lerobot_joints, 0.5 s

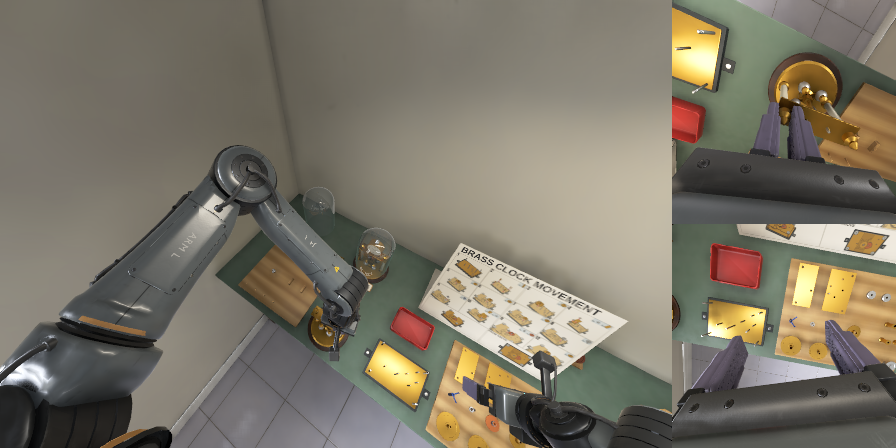R joints 90 62 -102 130 -70 -19 -46, 404 -248 261, 24 9 -97, 35 -94 0, 94. L joints 96 18 -133 114 -49 -10 -168, 355 113 137, 0 0 -100, -21 98 0, 15. Torso joints 654. Base. Camera 221 40 878, 49 32 -81, 55 -84 0
{"right_j1.pos": 89.6, "right_j2.pos": 62.2, "right_j3.pos": -102.1, "right_j4.pos": 129.6, "right_j5.pos": -69.5, "right_j6.pos": -18.7, "right_j7.pos": -46.0, "right_grip.pos": 100, "left_j1.pos": 95.7, "left_j2.pos": 17.9, "left_j3.pos": -133.0, "left_j4.pos": 113.6, "left_j5.pos": -49.4, "left_j6.pos": -10.1, "left_j7.pos": -168.2, "left_grip.pos": 16, "t1.pos": 654.2, "forward.pos": 0.0, "left.pos": 0.0, "turn_left.pos": 0.0}

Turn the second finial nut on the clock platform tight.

{"right_j1.pos": 89.7, "right_j2.pos": 62.2, "right_j3.pos": -102.1, "right_j4.pos": 129.6, "right_j5.pos": -69.5, "right_j6.pos": -18.7, "right_j7.pos": -46.0, "right_grip.pos": 100, "left_j1.pos": 94.8, "left_j2.pos": 18.6, "left_j3.pos": -132.0, "left_j4.pos": 113.4, "left_j5.pos": -50.4, "left_j6.pos": -10.5, "left_j7.pos": -162.0, "left_grip.pos": 32, "t1.pos": 654.2, "forward.pos": 0.0, "left.pos": 0.0, "turn_left.pos": 0.0}
